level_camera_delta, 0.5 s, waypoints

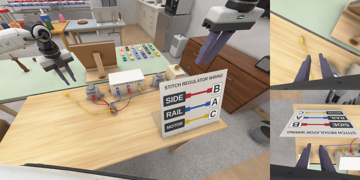R 276 211 350, -1 100 8, -99 0 -14, 28. L -375 383 414, -4 100 4, 65 0 76, 28. Base. Head 6 48. Camera 1348, 0 74 67, 100 0 0

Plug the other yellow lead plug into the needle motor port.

R500500500 L401555514497497497500 B500500500
